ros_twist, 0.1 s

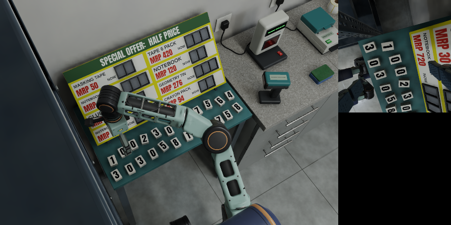R 484 311 155, 0 0 -100, 98 19 0, 138. Base. Camera -84 331 1334, 45 -17 -87, -33 -94 2

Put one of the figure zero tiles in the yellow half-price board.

twist: {linear: {x: 0.000, y: -0.001, z: -0.040}, angular: {x: 0.00, y: 0.00, z: 0.00}}
gripper: {position: 0.138}
cmd_vel: {linear: {x: 0.000, y: 0.000}, angular: {z: 0.00}}
